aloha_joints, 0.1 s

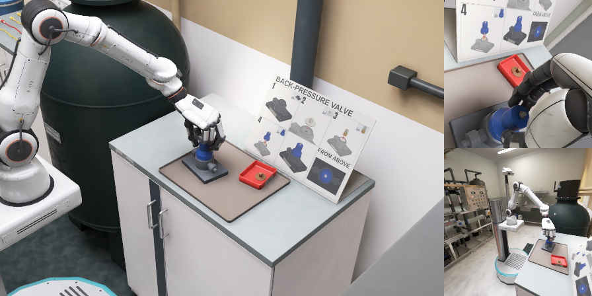R joints 14 19 114 -65 40 81, 602 -228 972, -1 -1 -100, 46 -89 0, 36, tips 22 37 176, 34 96 178, 9 95 178, -14 57 94, -30 56 84. Torso joints 565. Camera -477 -1286 2055, 60 54 -59, 68 -73 2
[0.239, 0.324, 1.985, -1.140, 0.699, 1.419, 0.27, 0.022, 0.037, 0.176, 0.034, 0.096, 0.178, 0.009, 0.095, 0.178, -0.014, 0.057, 0.094, -0.030, 0.056, 0.084, 0.565]

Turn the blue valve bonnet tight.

[0.293, 0.278, 2.049, -1.106, 0.484, 1.289, 0.24, 0.022, 0.042, 0.176, 0.033, 0.094, 0.178, 0.009, 0.093, 0.177, -0.014, 0.057, 0.093, -0.030, 0.056, 0.084, 0.565]
